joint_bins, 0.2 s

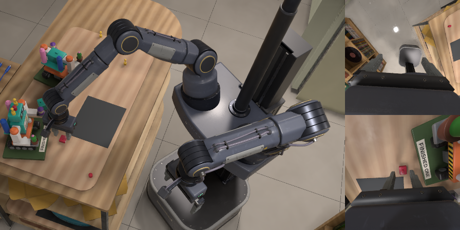R joints 7 55 -7 65 -17 56 -39, 600 -306 903, 0 0 -100, 60 -80 0, 40. L joints -13 20 0 79 -20 86 16, 475 199 1190, 0 0 -100, 0 -100 0, 110. Torso joints 579. Base. Camera 860 432 2237, -42 -36 -83, -79 60 13

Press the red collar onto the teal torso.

129 130 128 127 128 127 128 93 128 128 128 128 128 128 128 255 128 128 128 128
